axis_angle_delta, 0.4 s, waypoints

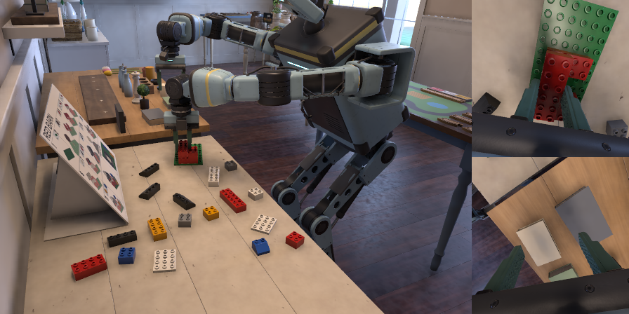R 559 -304 179, 1 0 -100, 95 -32 0, 77. L 607 -28 48, -1 0 -100, -95 32 1, 30. Base. Camera 936 1053 561, -39 -81 -44, -90 43 3

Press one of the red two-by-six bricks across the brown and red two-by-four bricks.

left position: -0.1 -0.1 -2.0; gripper: 0.0
base: 0.0 0.0 0.0
